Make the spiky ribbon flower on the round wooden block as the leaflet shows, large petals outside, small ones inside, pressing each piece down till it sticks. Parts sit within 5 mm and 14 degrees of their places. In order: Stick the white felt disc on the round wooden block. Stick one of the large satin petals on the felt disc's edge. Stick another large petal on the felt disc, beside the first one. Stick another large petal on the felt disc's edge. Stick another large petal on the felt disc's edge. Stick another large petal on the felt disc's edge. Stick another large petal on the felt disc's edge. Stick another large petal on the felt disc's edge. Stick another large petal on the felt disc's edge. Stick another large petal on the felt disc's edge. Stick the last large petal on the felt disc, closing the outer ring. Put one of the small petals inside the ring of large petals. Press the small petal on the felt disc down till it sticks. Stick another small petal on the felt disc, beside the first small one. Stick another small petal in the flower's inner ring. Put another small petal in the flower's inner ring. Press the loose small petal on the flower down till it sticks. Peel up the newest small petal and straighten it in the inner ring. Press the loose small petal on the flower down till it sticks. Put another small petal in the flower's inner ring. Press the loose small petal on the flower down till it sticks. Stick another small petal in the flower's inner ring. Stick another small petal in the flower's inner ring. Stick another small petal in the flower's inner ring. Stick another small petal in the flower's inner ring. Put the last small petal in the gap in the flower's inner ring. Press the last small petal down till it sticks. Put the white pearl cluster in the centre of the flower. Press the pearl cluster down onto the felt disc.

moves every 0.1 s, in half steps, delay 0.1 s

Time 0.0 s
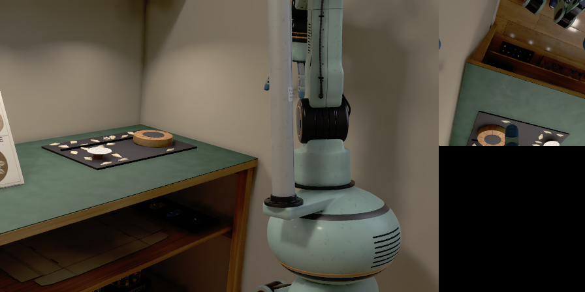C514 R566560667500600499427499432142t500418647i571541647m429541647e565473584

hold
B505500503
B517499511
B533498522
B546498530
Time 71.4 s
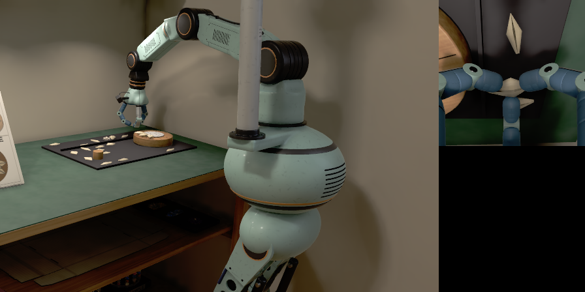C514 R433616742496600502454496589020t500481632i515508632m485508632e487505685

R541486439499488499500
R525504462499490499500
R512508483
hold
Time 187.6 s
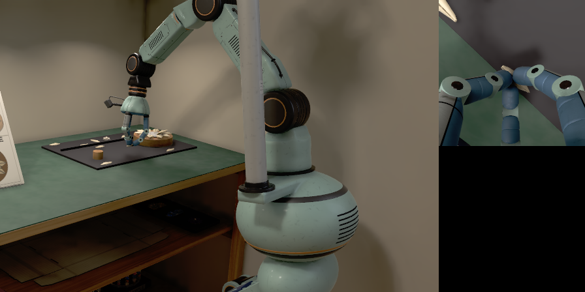C514 R441615678499597477543521588005t500492645i511504646m489505645e500500653

R527478610515512472500
R528482608516512474500
R528486608518512472500
R528488608519512471500
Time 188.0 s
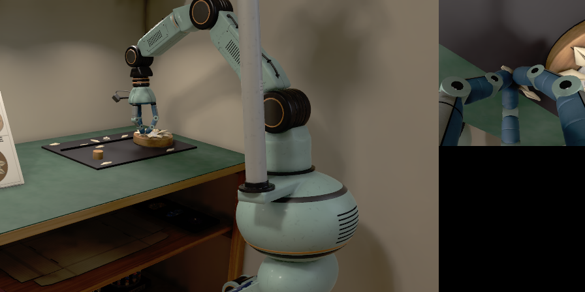C514 R449609704519597488554500584005t500492645i511504646m489505645e497509663

R527492607521512472500
R523496594522512474500
R521500580520510475500
R514506556516508479500
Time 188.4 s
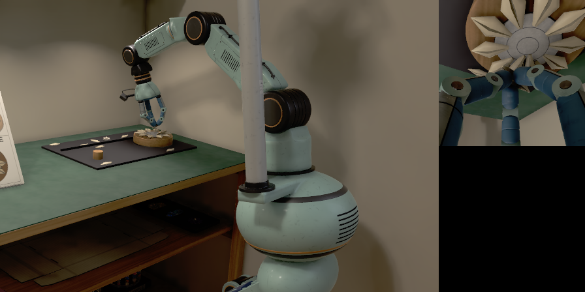C514 R454608724535594498559479578005t500492645i511504646m489505645e493519669

R508512531513506485500
R502508514
R500502503503500497500
R500500500501500499500
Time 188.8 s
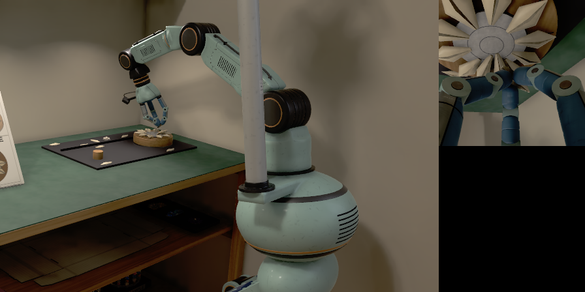C514 R456609730544590503559468574005t500492645i511504646m489505645e490527672

hold
R500502500
R500510497504504502500
R502518496507508504500
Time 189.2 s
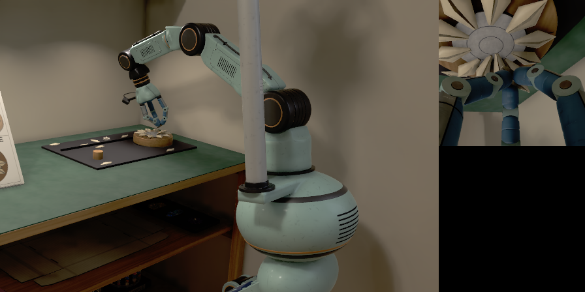C514 R456610730544590504560467573005t500492645i511504646m489505645e490527672

R500520497506506503500
R500520500
R500516500
R500512500
